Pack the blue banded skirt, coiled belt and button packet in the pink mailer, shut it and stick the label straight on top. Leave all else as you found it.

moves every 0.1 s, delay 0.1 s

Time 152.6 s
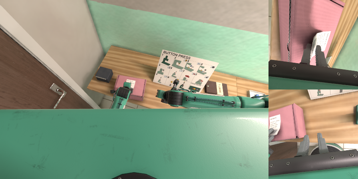C565 R544680328487587547595524482022e637608278 L490704352510582557515442580013e454652232

L499512501
L499507501
L499496503
L500488507e499501508
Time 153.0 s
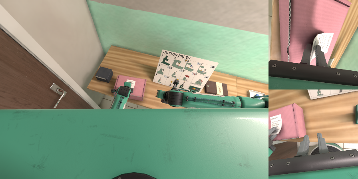C565 R544680328487587547595524482022e637608278 L490706354510582556515443581013e454652235

L503489517
L504495524
L503503520
L501508510
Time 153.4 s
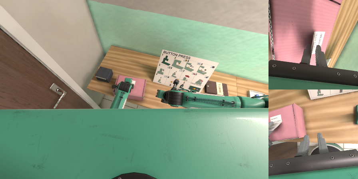C565 R544680328487587547595524482022e637608278 L491705361510582556515443581013e455652242

L499509502
L499506500
L499496502
L500489506e491501511
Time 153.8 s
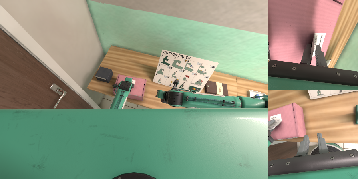C565 R544680328487587547595524482022e637608278 L491707363510582556515443581013e456652244

L503489517e487501523
L504496524e493498530
L503504520
L501508509
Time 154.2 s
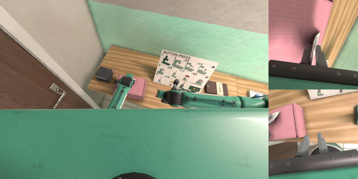C565 R544680328487587547595524482022e637608278 L493705370510582556515443581013e453652253

L500509502
L499506500
L500498502
L500489504
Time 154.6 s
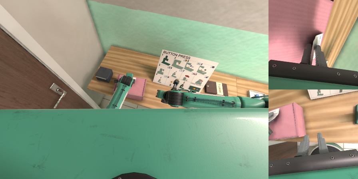C565 R544680328487587547595524482022e637608278 L493707372510582556515443581013e453651255

L500483500
L498483493
L498489491
hold
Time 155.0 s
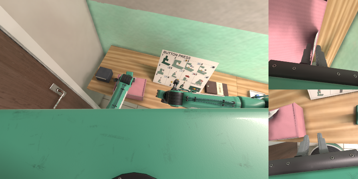C565 R544680328487587547595524482022e637608278 L493701370510582556515443581013e453652253

hold
hold
hold
hold
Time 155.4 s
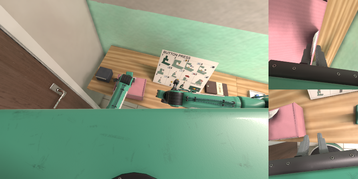C565 R544680328487587547595524482022e637608278 L493701370510582556515443581013e453652253

R499499498500500500538 L498492494500500500540
L497484488500500500540
R499499499 L496474481500500500539e495503485
L495466476
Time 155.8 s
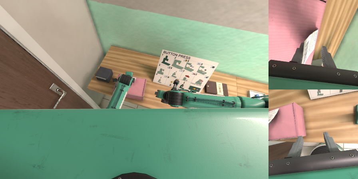C565 R544680328487587547595524482060e637608278 L492695366510582556515443581060e453652248

L494463474
L495465475
L496472480
R499499499 L497481487
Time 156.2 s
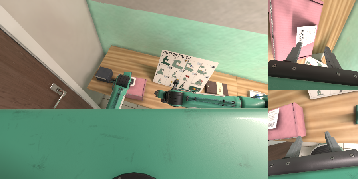C565 R544680328487587547595524482060e637608278 L490680357510582556515443581060e452653240

L498491493
hold
hold
hold
hold
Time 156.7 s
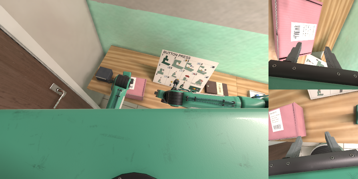C565 R544680328487587547595524482060e637608278 L490678355510582556515443581060e453653239

hold
R499499498
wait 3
L500504504501500500460
L501510509501500500460e497500510
L502517515500500500460
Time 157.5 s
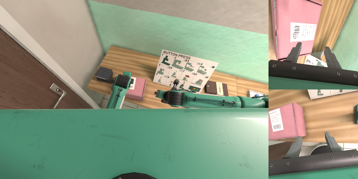C565 R544680328487587547595524482060e637608278 L491680357510582557515442580060e452653241

L502522519
L503525522
L504525522
L504525522500500499466
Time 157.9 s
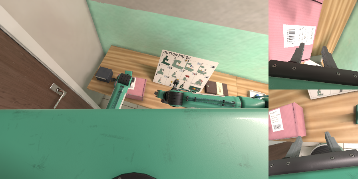C565 R544680328487587547595524482060e637608278 L493692367510582556515443581018e453652248

L503525521
L503524521e502496524
L504523520501500500500e502495524
L502520513e501496517
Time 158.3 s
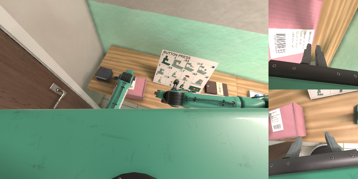C565 R544680328487587547595524482060e637608278 L494702376510582556515443581012e454651258

L500515504e501498508
L499510498e500500503
L499506498e500500502
L499505498e500500503
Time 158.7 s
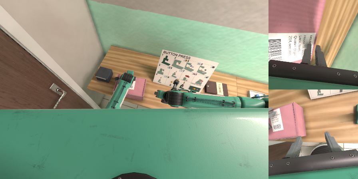C565 R544680328487587547595524482060e637608278 L494706377510581557515442580011e455650260

R499499500 L499503498e500500502
L499497497
L498490494
L496490481
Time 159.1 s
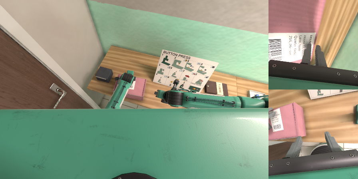C565 R544680328487587547595524482060e637608278 L494705376510582557515442580012e454650258

L494495470
L495503475
L497508489
L499510498
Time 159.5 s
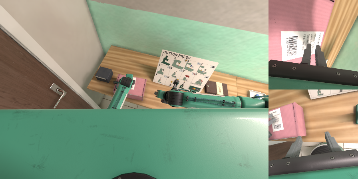C565 R544679328487587547595524482060e637608278 L493706368510582557515442580012e453652251

L499509500e498500503
L499505499e498500503
L499503499e499500503
L499496498e500500501
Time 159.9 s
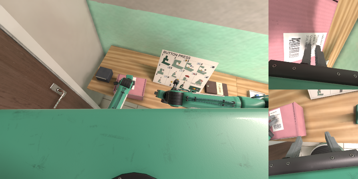C565 R544680328487587547595524482060e637608278 L493707368510582557515442580011e453652251

L498489495e499501496
L496489482e497502484
L494495471e495503474
L495503475e495502480
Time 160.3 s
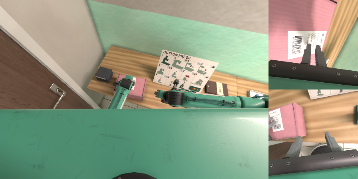C565 R544680328487587547595524482060e637608278 L491704361510582556515443581012e451653243

L497508488
L499510498
L499510500
hold
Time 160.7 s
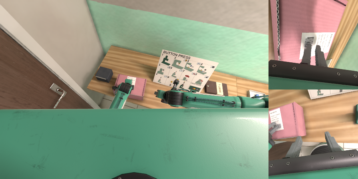C565 R544680328487587547595524482060e637608278 L491707359510582557515442580011e451653242

L499503498
L499495498
L498486496
L498479494
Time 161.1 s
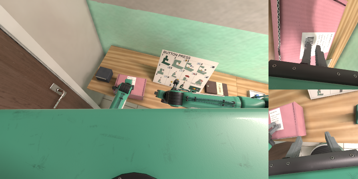C565 R544680328487587547595524482060e637608278 L491703358510582557515442580012e451653241

L498479492
L499487494
hold
hold
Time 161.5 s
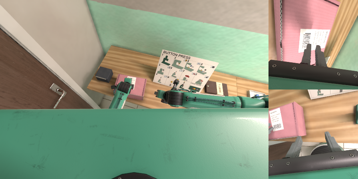C565 R544679328487587547595524482060e637608278 L491699356510582557515442580012e451653239

L499499500
L499498499500500500540
L498493493500500500540
L497486486500500500540e496500490
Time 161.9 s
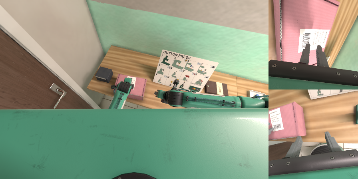C565 R544680328487587547595524482060e637608278 L490698355510582556515443581050e451653237

L495478477500500500521e495500482
L494471472e496499476
L493468468e496498473
L493466467e497497473
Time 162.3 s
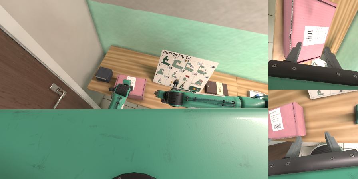C565 R544680328487587547595524482060e637608278 L488685343510582556515443581060e449653228

L494467467e497497474
L494469470
L495476477
L496484484
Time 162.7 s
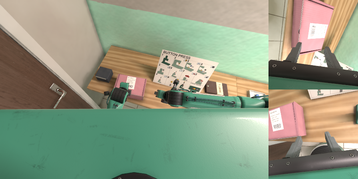C565 R544680328487587547595524482060e637608278 L486674332510582556515443581060e448651218

L498492492
hold
L499500499
hold
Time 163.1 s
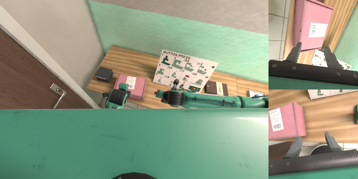C565 R544680328487587547595524482060e637608278 L486672331510582556515443581060e448651216

hold
hold
hold
hold
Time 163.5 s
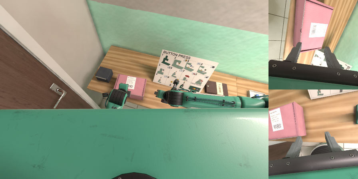C565 R544680328487587547595524482060e637608278 L486673331510582556515443581060e448651216

hold
hold
hold
hold
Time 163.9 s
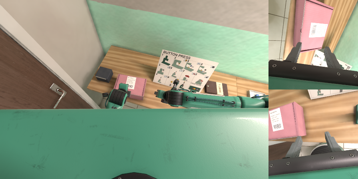C565 R544680328487587547595524482060e637608278 L486673331510582556515443581060e448651216

done
